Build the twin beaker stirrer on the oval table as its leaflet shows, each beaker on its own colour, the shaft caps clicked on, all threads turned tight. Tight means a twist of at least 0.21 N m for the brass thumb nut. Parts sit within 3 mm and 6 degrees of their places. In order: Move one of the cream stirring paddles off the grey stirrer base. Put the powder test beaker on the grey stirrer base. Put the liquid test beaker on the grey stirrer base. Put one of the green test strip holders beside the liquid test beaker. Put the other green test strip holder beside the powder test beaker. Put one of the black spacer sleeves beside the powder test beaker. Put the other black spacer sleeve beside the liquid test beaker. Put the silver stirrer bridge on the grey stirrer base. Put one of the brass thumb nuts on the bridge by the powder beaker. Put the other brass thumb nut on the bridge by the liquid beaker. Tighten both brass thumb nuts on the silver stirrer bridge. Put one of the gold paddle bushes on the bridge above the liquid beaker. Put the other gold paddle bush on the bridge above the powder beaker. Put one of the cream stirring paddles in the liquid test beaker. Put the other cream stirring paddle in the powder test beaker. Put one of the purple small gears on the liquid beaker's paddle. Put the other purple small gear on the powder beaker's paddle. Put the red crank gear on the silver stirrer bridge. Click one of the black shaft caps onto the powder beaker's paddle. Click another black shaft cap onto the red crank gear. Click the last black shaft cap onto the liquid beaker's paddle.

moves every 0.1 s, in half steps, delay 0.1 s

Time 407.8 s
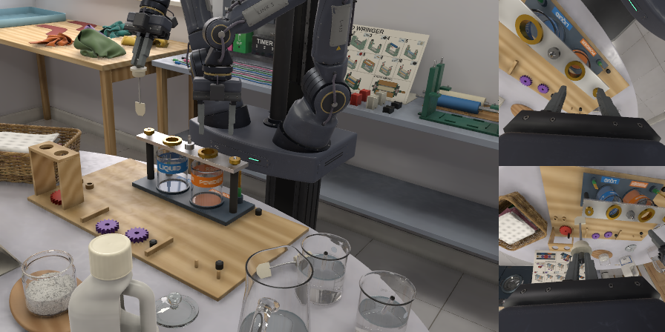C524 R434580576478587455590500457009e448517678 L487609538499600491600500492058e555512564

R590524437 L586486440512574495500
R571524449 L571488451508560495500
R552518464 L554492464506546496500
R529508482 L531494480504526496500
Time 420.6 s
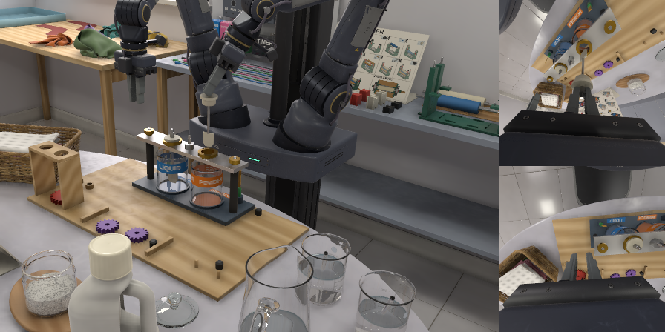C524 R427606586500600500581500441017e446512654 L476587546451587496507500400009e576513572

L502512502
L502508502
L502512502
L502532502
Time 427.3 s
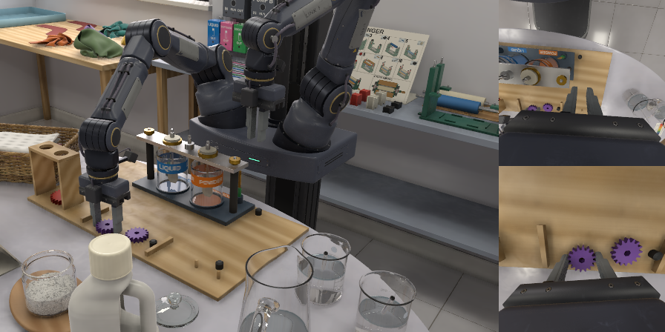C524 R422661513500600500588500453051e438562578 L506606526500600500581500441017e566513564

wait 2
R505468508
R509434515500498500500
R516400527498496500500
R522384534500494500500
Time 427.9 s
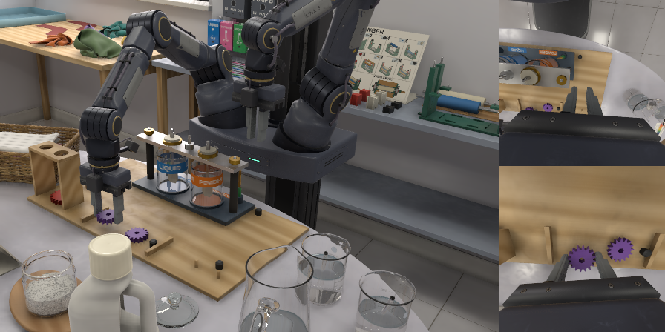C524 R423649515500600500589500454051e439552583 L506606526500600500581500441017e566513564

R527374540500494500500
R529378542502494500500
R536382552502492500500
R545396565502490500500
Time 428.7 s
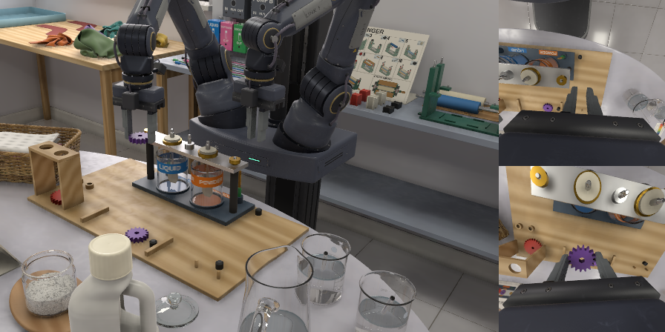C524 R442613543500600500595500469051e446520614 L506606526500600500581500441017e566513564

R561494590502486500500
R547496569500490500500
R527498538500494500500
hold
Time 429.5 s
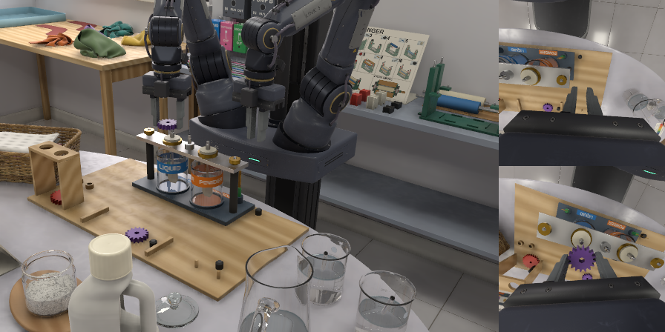C524 R452612558500600500597500476051e448515626 L506606526500600500581500441017e566513564

R508506526
R508508531
R508510528
R505510518502500498500
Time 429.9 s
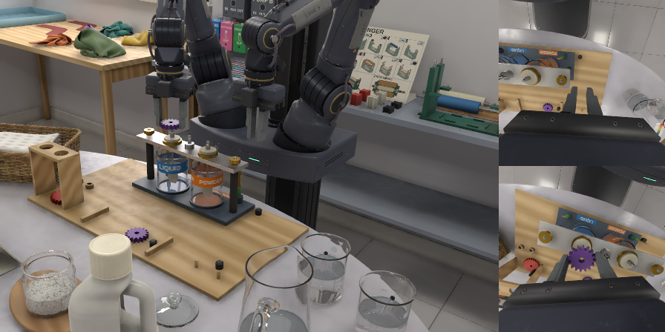C524 R453614563500600500597500476051e448514630 L506606526500600500581500441017e566513564

R503508508
R500508502
R500510502
R500512502
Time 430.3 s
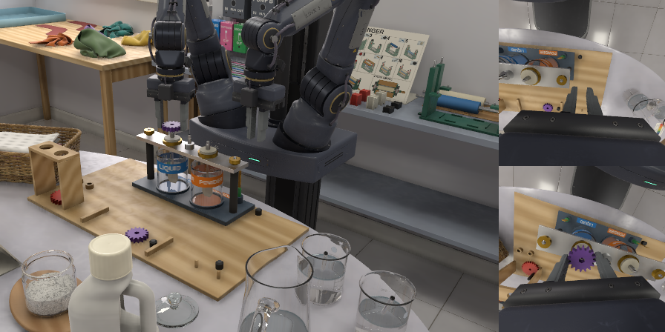C524 R453616564501600501597499476051e448514629 L506606526500600500581500441017e566513564

R500512502
R500512502
R500510502
hold
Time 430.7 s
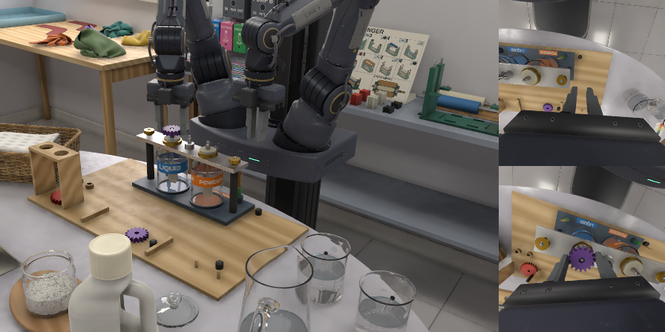C524 R453619564501600501597499476051e448515627 L506606526500600500581500441017e566513564

hold
hold
R502508502
R502516500
R500514500
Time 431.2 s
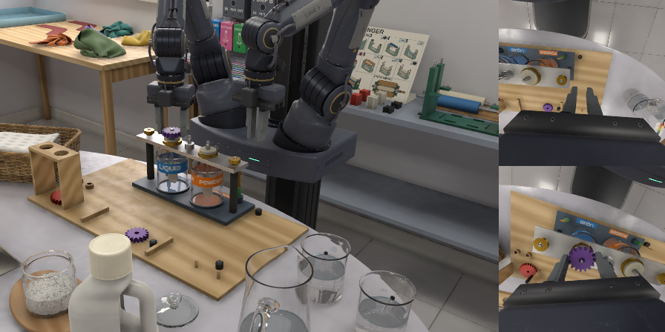C524 R453620564501600501597499476051e448515627 L506606526500600500581500441017e566513564

hold
hold
R500500502500500500510
R500500502500500500509
hold
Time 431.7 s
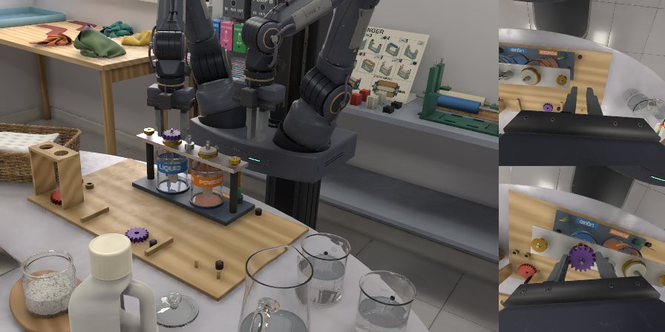C524 R453621564501600501597499476051e448515626 L506606526500600500581500441017e566513564

hold
hold
R500484502 L514498493
R500458502 L533498480
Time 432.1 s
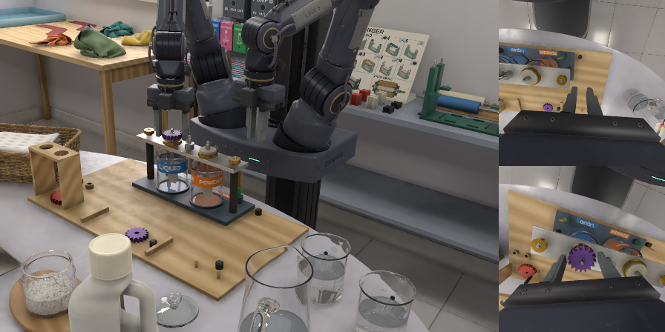C524 R453621564501600501597499476060e448515626 L506606526500600500581500441017e566513564

R496450474498494500500 L555498462
R485464431498488500503 L573498449498500500500
R477484395500482500500 L572500447
R474496382500480500504 L557500458
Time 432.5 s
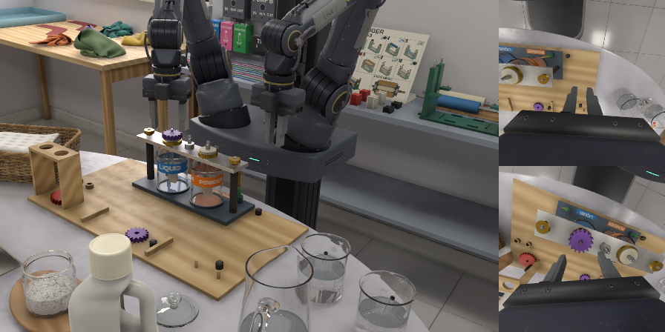C524 R450613552501600500599499484063e447517620 L520606517500600500581500441017e571513566

R471504380500480500500 L534498476
R472512384498480502500
R474534394498480502500 L504498502
R479560403498482500500
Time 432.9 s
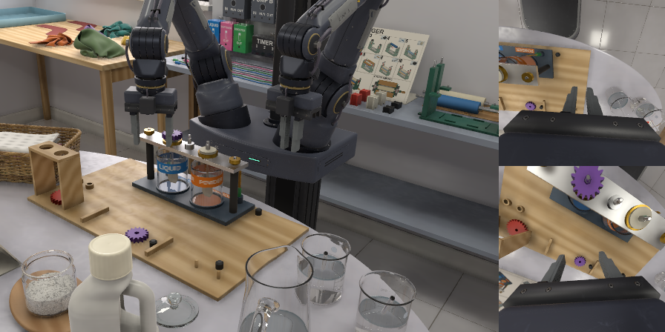C524 R445616527500600501600500498064e446529600 L525606513500600500581500441017e572513567

R482586421498486500500
R486602439498490500503
R488610451498492500500
R487612455498492500500
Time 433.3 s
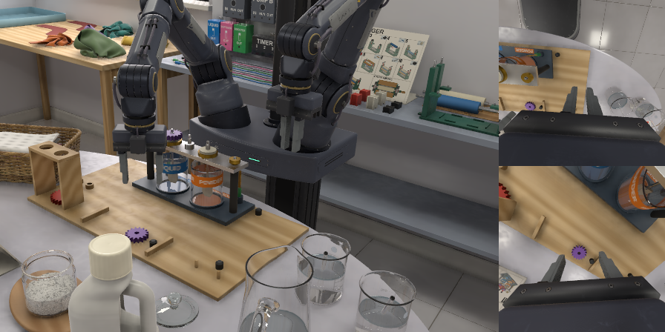C524 R443633514501600501600499506064e445542587 L525606513500600500581500441017e572513567

R489598461498492502500
R492578469498494502500
R495548480
R497522492498498500500
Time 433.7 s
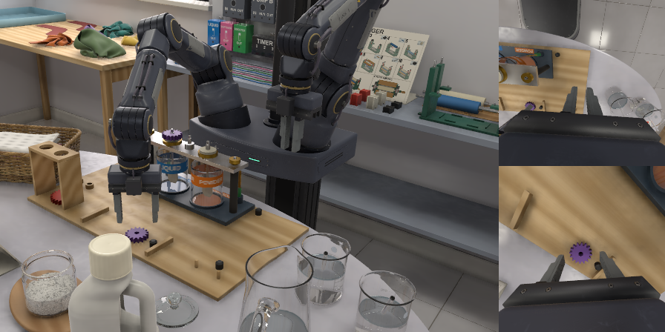C524 R441653505500600501599500511067e445561575 L525606513500600500581500441017e572513567

L498498502
hold
hold
hold
R498512502
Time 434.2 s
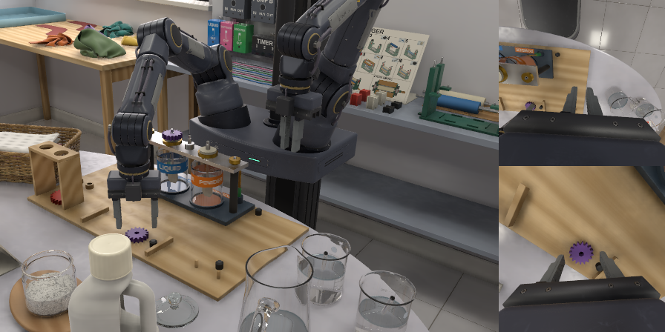C524 R441654505500600500599500512067e445561575 L525606513500600500581500441017e572513567

R498528502498498500500
R498534502
R498528502
R498516502
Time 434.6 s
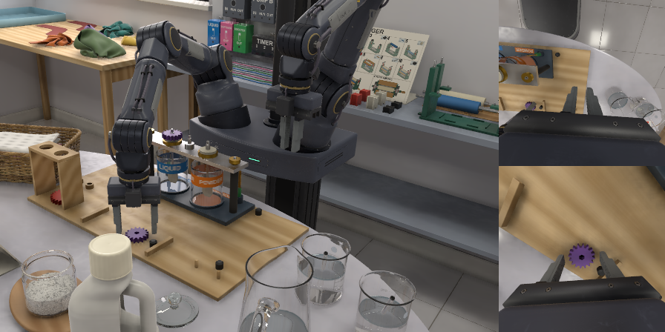C524 R440659505500600500599500512067e445564574 L525606513500600500581500441017e572513567

R500506502
hold
R500498502500500500460
R500498502500500500460
R500498502500500500460
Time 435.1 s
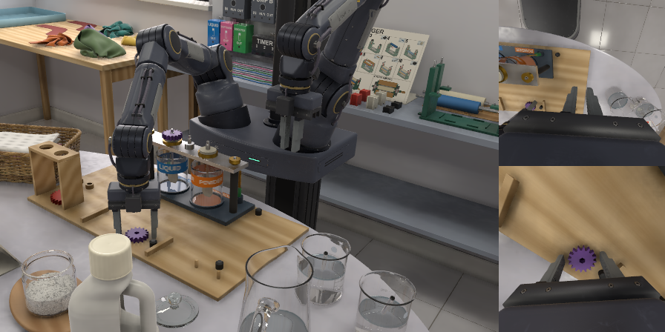C524 R440661505500600500599500512067e445565574 L525606513500600500581500441017e572513567

hold
R500498502500500500460
R500498502500500500490
R500498502500500500490
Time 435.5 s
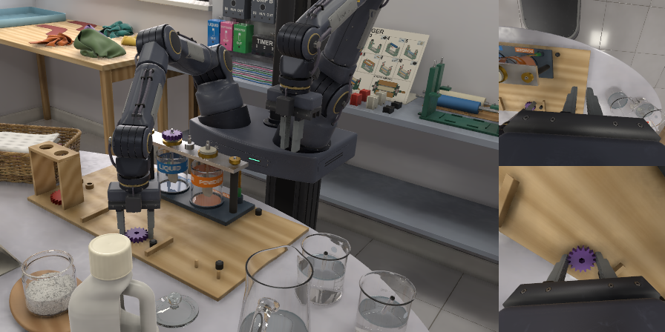C524 R440661505500600500599500512051e445565574 L525606513500600500581500441017e572513567

R500498502500500500490
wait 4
R505468508498506500500
R509434513498512500500
R516402523500522500500
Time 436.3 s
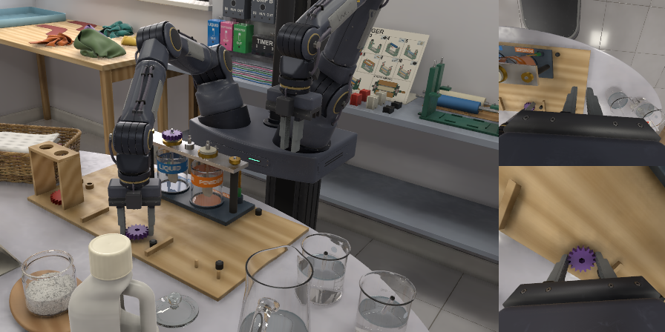C524 R441654506500600499600500508051e445559576 L525606513500600500581500441017e572513567

R522386533502532498500
R527374536500538498500
R529376540500540500500
R533384546502548500500
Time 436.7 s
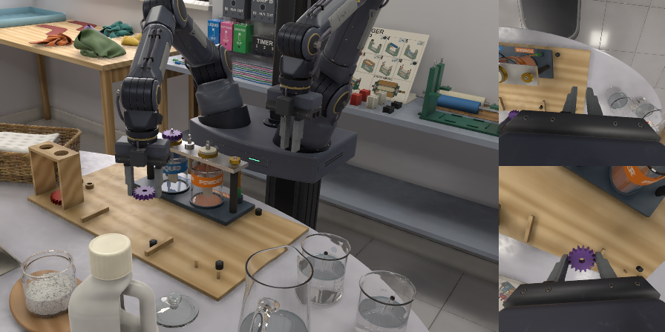C524 R445633511500600499599500487051e447546583 L525606513500600500581500441017e572513567

R540396553502556500500
R549422565502568500500
R553456570502574498500
R555480570502576498500
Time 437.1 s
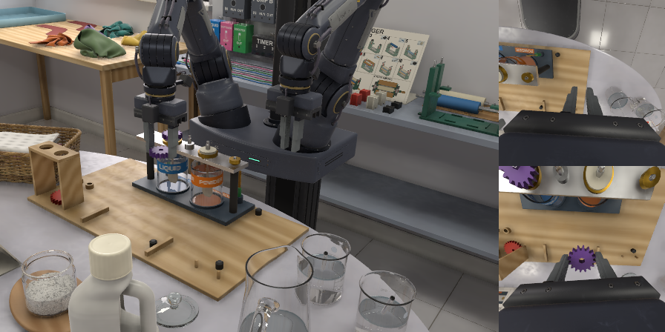C524 R454615523500600499584500446051e454530595 L525606513500600500581500441017e572513567

R555490570500578500500
R555494572500578500500
R553494570500574498500
R544494561500564498500
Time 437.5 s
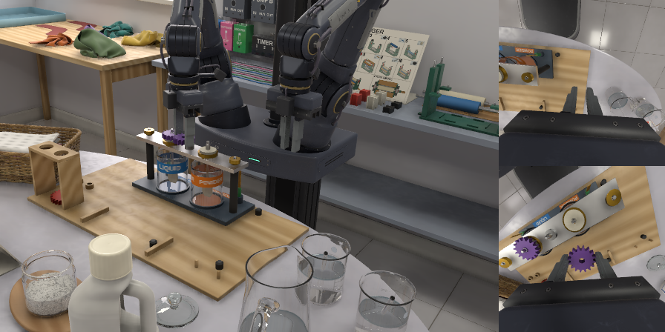C524 R465613537500600499543499410051e462520607 L525606513500600500581500441017e571513567

R533494546502550500500
R518496525502528500500
hold
hold
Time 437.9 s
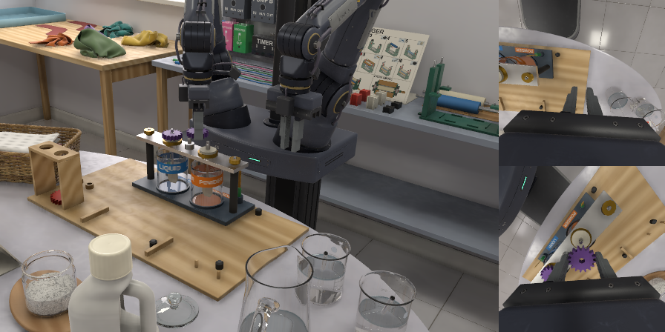C524 R471612545500600500514500401051e467516614 L525606513500600500581500441017e571513566

hold
R514504503
R527508506
R532510506500498500500
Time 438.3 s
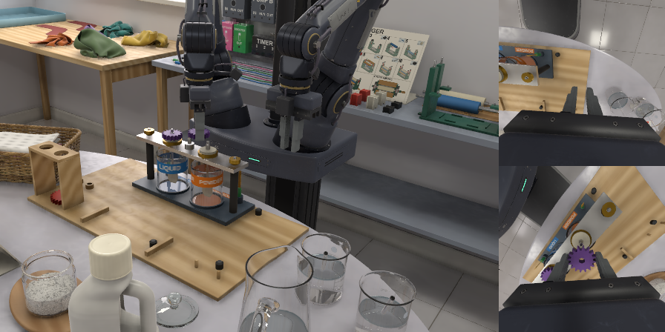C524 R474613545500600500515500401051e468516614 L525606513500600500581500441017e571513567

R528510506
R516508505
R506508504
R500508502
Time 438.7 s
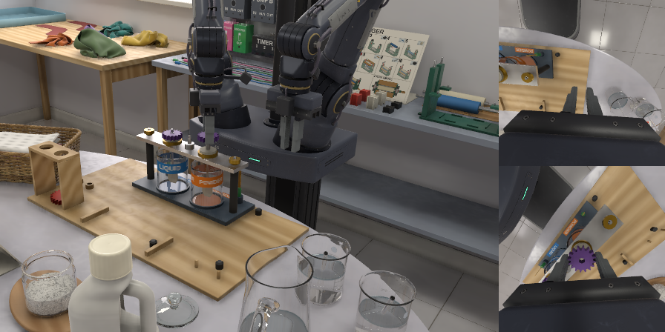C524 R478615546500600500516500401051e470516613 L525606513500600500581500441017e571513567

R500510502
R500512502
R500512502
R500510502
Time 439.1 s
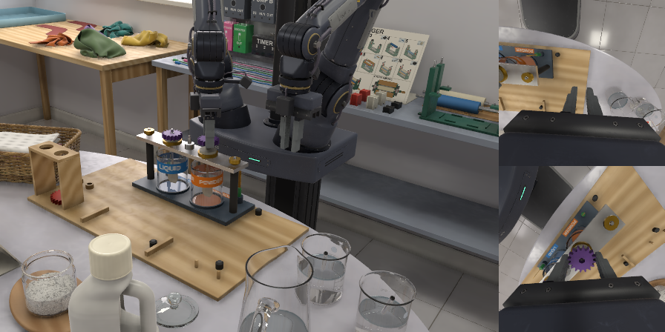C524 R478618546500600500516500401051e470517612 L525606513500600500581500441017e571513567

R500508504
R500506504
R498502502
hold
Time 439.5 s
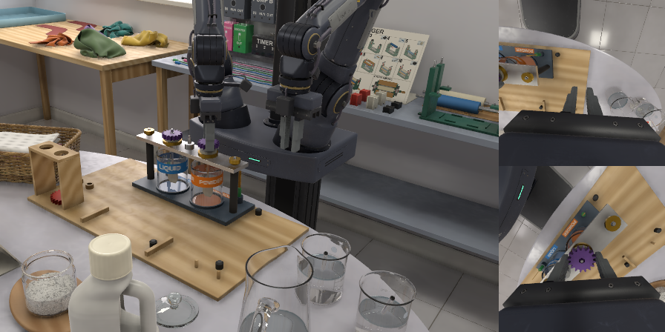C524 R478619546500600500516500401051e470517611 L525606513500600500581500441017e571513567

hold
R500508502
R500516502
hold
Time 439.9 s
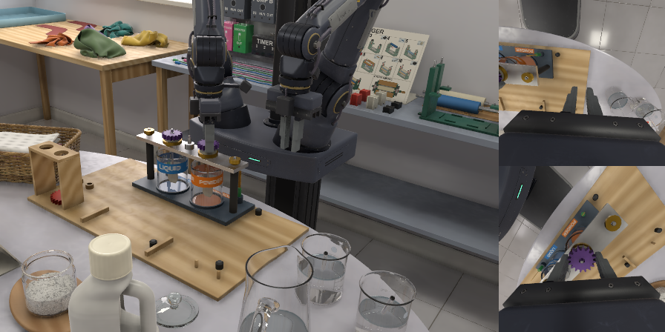C524 R478621546500600500516500401051e471518610 L525606513500600500581500441017e571513567

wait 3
R498502502500500500510
R498502502500500500509
hold
hold
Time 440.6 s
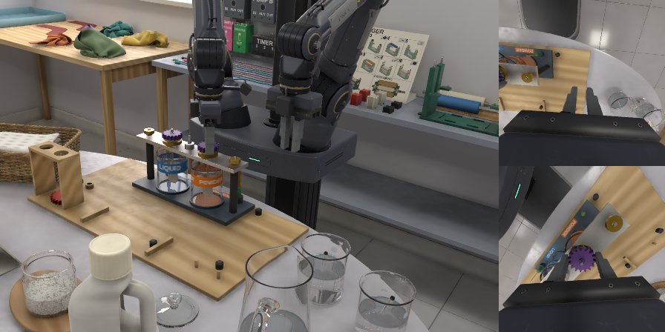C524 R478621546500600500516500401059e471518610 L525606513500600500581500441017e571513567

R500494504
R500468504
R498440502498500500500
R482436495494496500500
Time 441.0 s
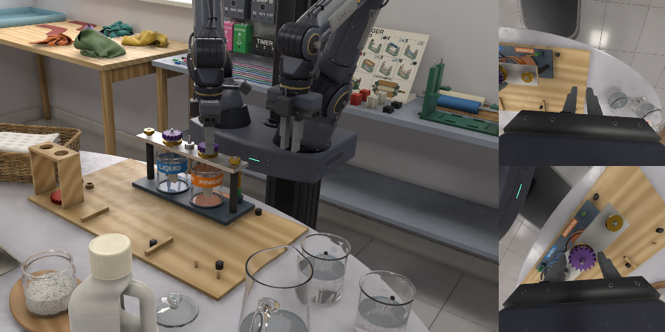C524 R478618546500600500516500401060e470516613 L525606513500600500581500441017e571513567

R461450489492490501500
R435488483488482501500
R416520478484478501500
R408540480482476501500
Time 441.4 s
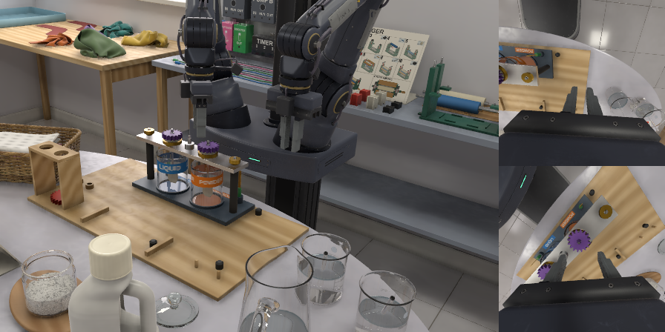C524 R468611543501600493524493403060e463515615 L525606513500600500581500441017e571513566

R407540485480476503500
R407538491478474508500
R407536495479474510500
R404536501479472512500
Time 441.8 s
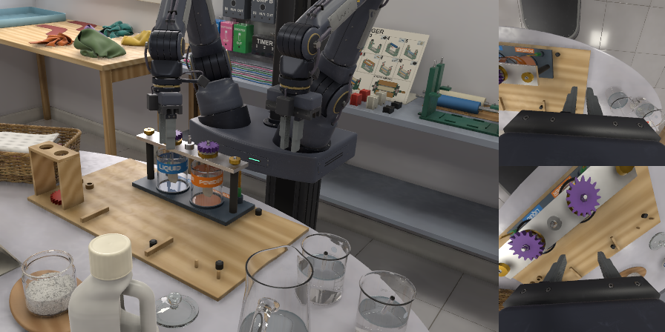C524 R449620539500598479542481411060e453517615 L525606513500600500581500441017e572513567

R402534505477472514497
R405532511477472518500
R403532517477472520500
R406528525478472524500
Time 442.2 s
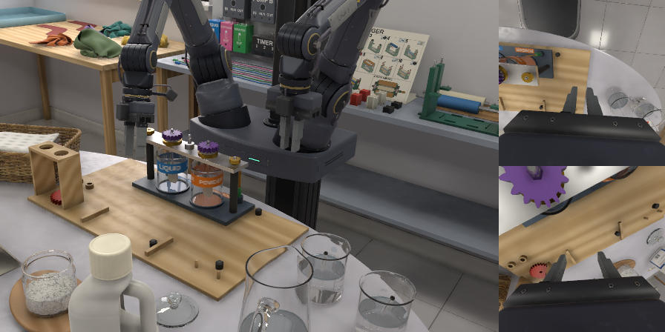C524 R428627539496593463561473425060e441520619 L525606513500600500581500441017e572513567

R404526531478472528500
R406522537478470532500
R409518543480470533500
R415512550481472537500
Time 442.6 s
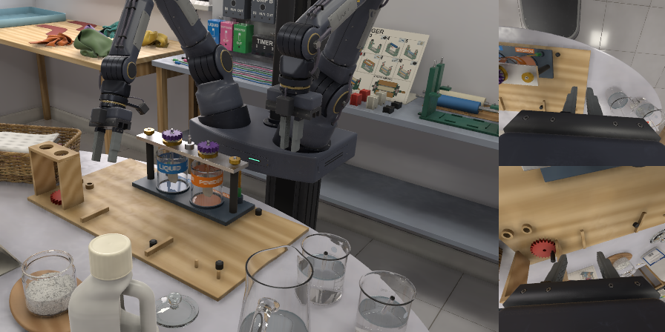C524 R408633546488584448580477445057e428524627 L525606513500600500581500441017e572513567

R422508554481474539500
R434510553485478537500
R447520546488484533500
R470552526493490521500
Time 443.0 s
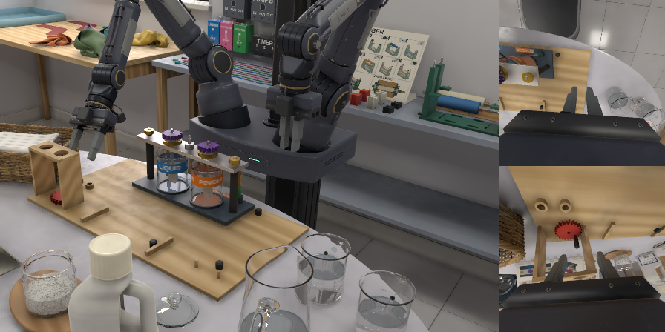C524 R393635556477572435592495462057e419528635 L524606513500600500581500441017e572513567

R489582511497496508500
R498586502
R500570502
R500540502
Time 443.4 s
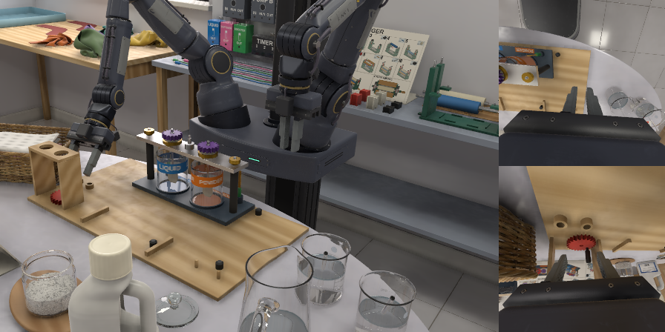C524 R390650558475569432594499465057e411539626 L524606513500600500581500441017e572513567

hold
hold
hold
R502498502
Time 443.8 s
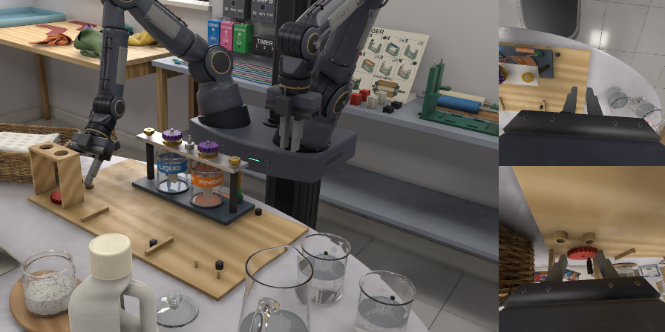C524 R390654558475569432594499465057e411540625 L524606513500600500581500441017e572513567

hold
R500504496
R495518488500500502500
R493522482
R492518478
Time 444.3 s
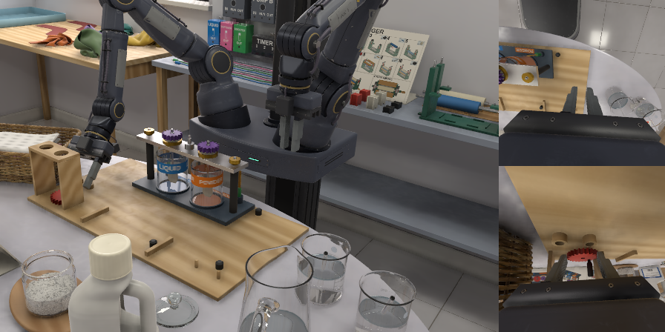C524 R389657556474569433594500465057e410543622 L524606513500600500581500441017e572513567

R495508482
hold
hold
hold
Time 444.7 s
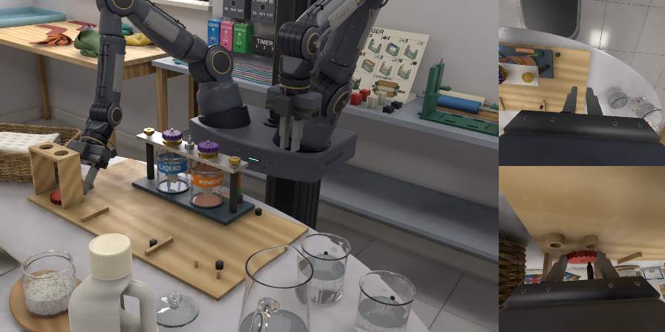C524 R388658553474569432594500465057e409544620 L525606513500600500581500441017e572513567

R500500500500500500460
R500500500500500500460
R500500500500500500460
hold
R500500502500500502460
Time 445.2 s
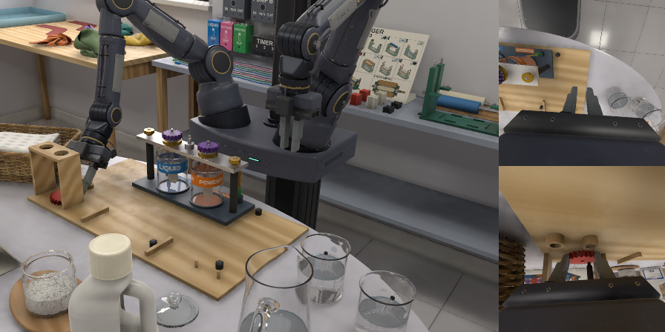C524 R388658553475569432594500465047e409544620 L525606513500600500581500441017e571513567

R500500502500500502490
R500500502502500500490
R500500502502500500490
hold
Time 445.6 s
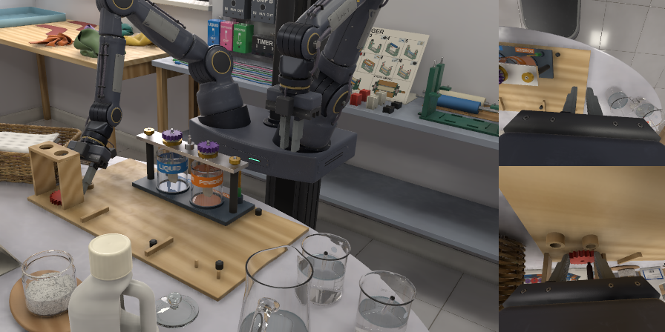C524 R388658553475569432594500465047e409544620 L525606513500600500581500441017e572513567

hold
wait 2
R505488514
R508474526
R514466533
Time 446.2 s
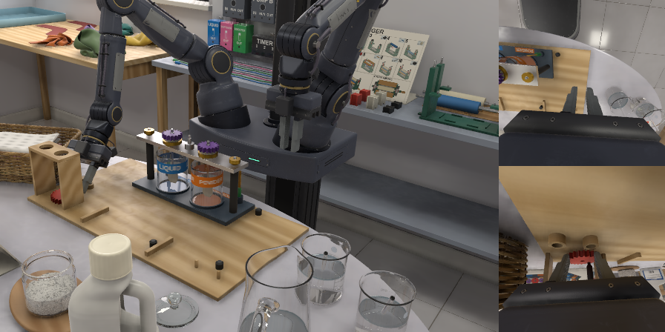C524 R389656556474570433594501465047e410542622 L524606513500600500581500441017e572513567

R517472535
R512482525
hold
hold
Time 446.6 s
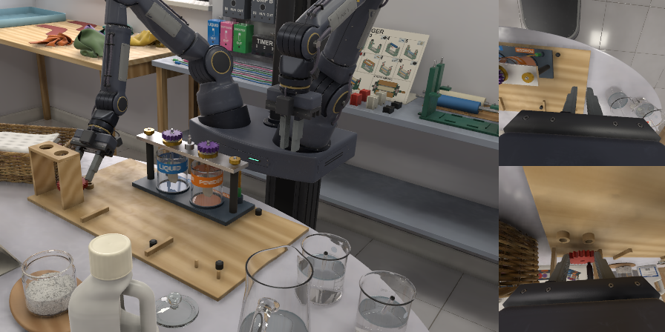C524 R391652561475570433594501465047e412538627 L525606513500600500581500441017e572513567

hold
R523492514498496500500
R546490525498488500500
R567494517500470500500
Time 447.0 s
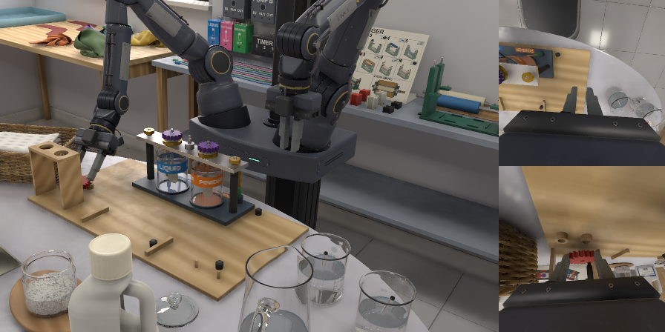C524 R394652562476569432594500467047e412537627 L524606513500600500581500441017e572513567

R576504499500454500500
R571512489500448500500
R557520488500454500500
R533526492500470500500
